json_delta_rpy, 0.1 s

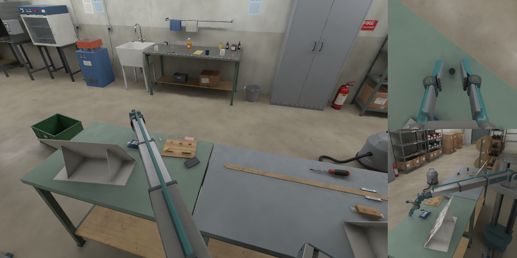R 1026 -592 884, 50 -29 -82, -50 -86 0, 25. Base. Camera 6 99 1716, 47 -66 -58, -81 -58 0

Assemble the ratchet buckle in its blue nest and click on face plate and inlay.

{"arm": {"position": {"x": 0.0, "y": 0.8, "z": -2.6}}}
